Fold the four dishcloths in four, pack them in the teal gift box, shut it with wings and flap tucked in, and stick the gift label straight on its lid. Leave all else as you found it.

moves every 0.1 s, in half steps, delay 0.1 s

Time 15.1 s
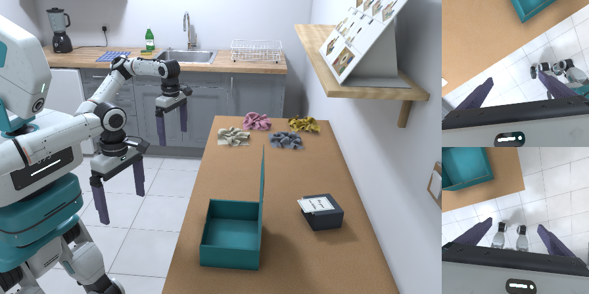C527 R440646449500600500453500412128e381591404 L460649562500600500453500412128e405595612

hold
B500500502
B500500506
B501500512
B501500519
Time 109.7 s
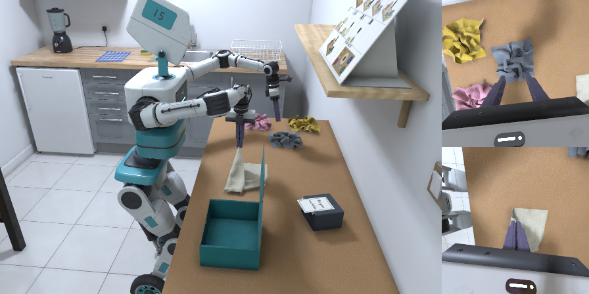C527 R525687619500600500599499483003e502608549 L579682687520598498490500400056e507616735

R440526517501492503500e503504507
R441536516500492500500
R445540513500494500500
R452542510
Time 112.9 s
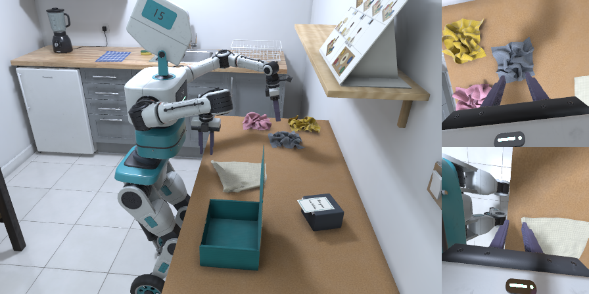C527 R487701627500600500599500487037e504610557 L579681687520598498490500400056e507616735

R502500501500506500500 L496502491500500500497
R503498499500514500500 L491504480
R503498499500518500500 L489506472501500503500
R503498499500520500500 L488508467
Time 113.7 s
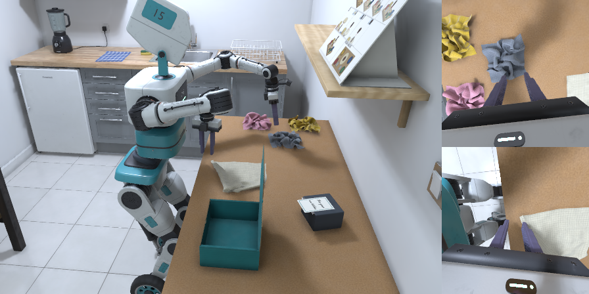C527 R488701627500600500594500465037e504609557 L575684677517598498491500400049e510616731

R506496499500534500500 L481510446500500504500
R506496501500536500500 L478512444500500504497
R506496501500536500500 L476512443500500507500
R506496499500538500500e496486502 L476512440
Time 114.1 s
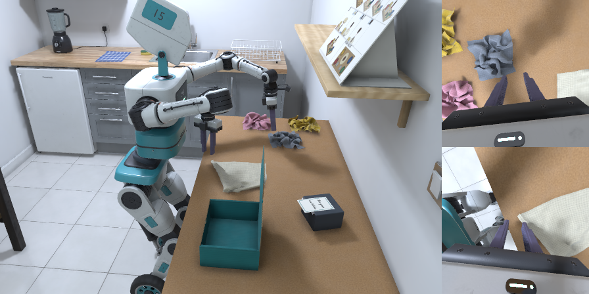C527 R490700626500600500581500442037e504609556 L570686665514599499491500400046e513615724

R506496499500538500500 L477512439500500504500
R506496499500538500500 L476514440500500507496
R506496499500540500500 L477514441500500507500
R507496500500540500500 L479514443500500504500e513498456
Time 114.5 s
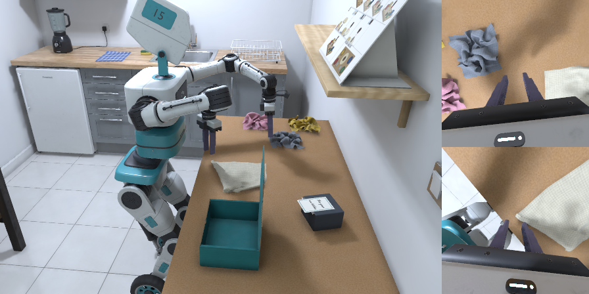C527 R491699626500600500561500421037e503606556 L565689652509600499491500400042e518616715

R507496500500538500500 L478512444500500504500
R506496499500536500500 L479510447500500504497
R506496499500534500500 L479510450500500504500
R504496500500534500500 L480510452500502504500
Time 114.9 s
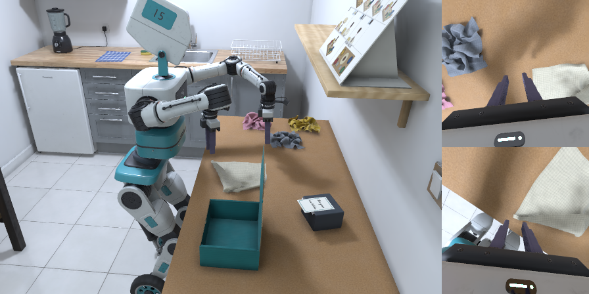C527 R492698626500600500536500407037e502605556 L560692639505600500491500400039e520617705

R504496500500532500500 L482510456500500504500
R504496500500530500500e496488502 L485510460500500504497
R504496500500528500500 L488508467
R504498500500524500500 L489506472501500503500
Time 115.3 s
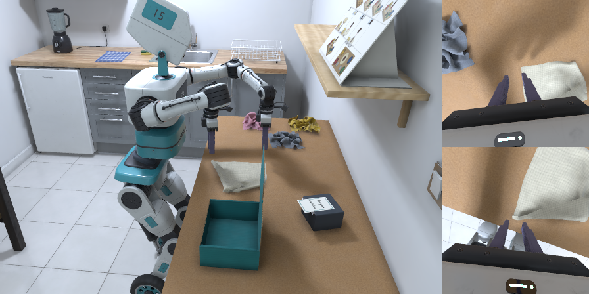C527 R494697626500600500512500401037e502603556 L556694630501600500491500400036e522619697

R503498499500520500500 L492504479
R503498499500518500497 L493504484
R503498499500514500500 L496502491
R503500499500510500500 L499500497499500502497
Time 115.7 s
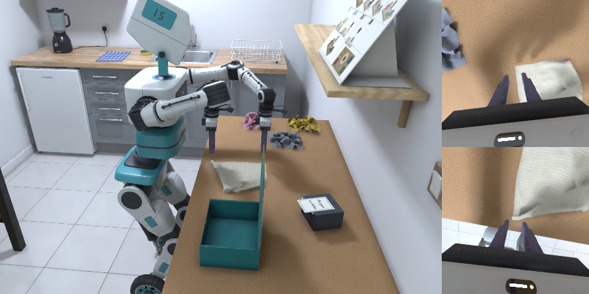C527 R494697626500600500495500400037e501602556 L554695625500600500491500400036e522619692

hold
R500500500 L502500501500500500500
L500500500
hold
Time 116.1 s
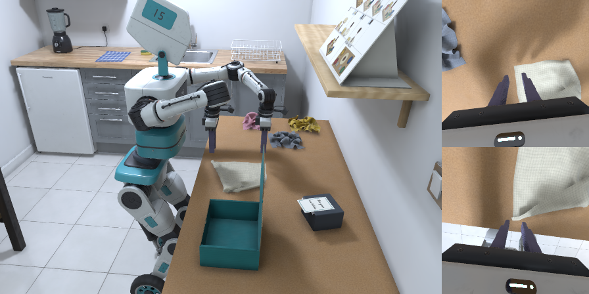C527 R495696626500600500490500400034e501602556 L554695624499600500491500400033e522620692

hold
hold
R503500499 L501514498
R506500499 L501530494
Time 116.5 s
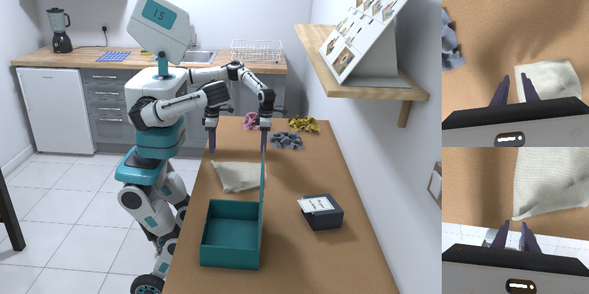C527 R495696626500600500491500400034e501602556 L554695624500600500491500400033e522620692

R507502500 L501544491e502518489
R508502498 L501548491e502518485
R510502499 L500544493
R510502499 L501538494
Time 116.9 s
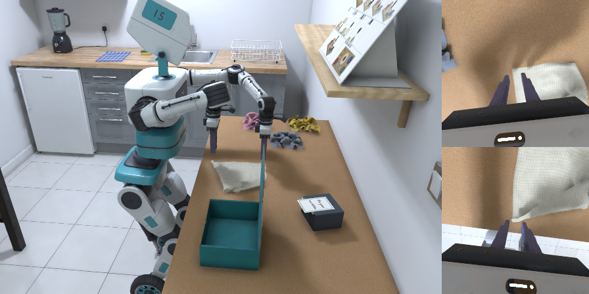C527 R496697626500600500491500400034e501603556 L554705623499600500491500400033e523623690

R510502499 L501532498
R512504500 L500526500
R512504500 L500522500
R510504499 L500518500
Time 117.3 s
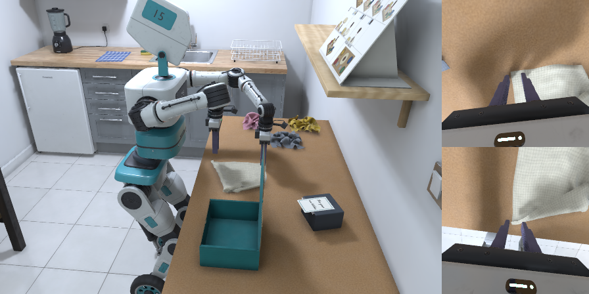C527 R499697626500600500491500400034e502604555 L554712622500600500491500400033e523627688

R513504498 L500512500
R513504498 L500510500
R513504498
R512506500 L500504500500500500497
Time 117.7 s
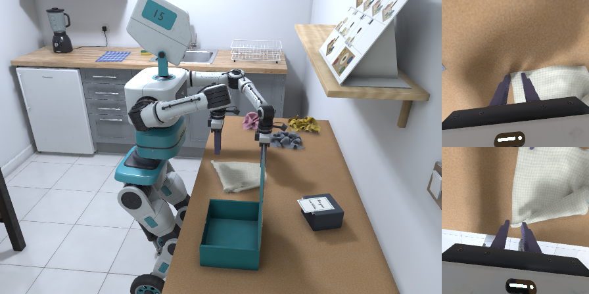C527 R501698625500600500491500400034e502605555 L554714622500600500491500400033e523629688

R512506500e501498503
R510506499 L500504500500500500493
R511506497
R510508499 L499504502500500500497
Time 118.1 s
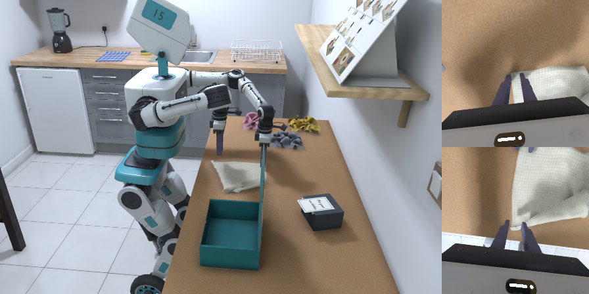C527 R503700625500600500491500400034e502605555 L554714622500600500491500400026e523629688

R507508500
R507506500 L499504502502500501496
R507506500
R506508499 L500504500502500501496
